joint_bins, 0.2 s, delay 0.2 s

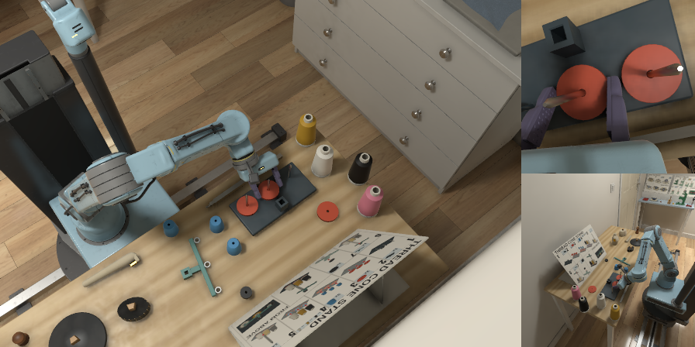R joints -12 31 71 108 -102 94 -93, 388 377 36, 65 -7 -76, -11 -99 0, 56. Torso joints 178. Base. Camera 846 40 1228, -37 28 -88, 61 79 -1

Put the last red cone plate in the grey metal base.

128 128 128 128 128 128 128 253 128 128 128 128
